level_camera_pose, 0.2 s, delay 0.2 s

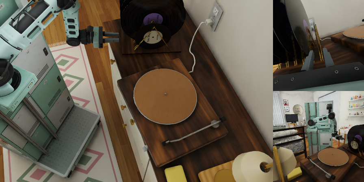R -84 964 870, 100 7 7, 7 0 -100, 28. Camera 1090, 2 87 49, 100 -2 0
R479741468600507507507500400028

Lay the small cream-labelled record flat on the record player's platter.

R494746469600501507507500400028
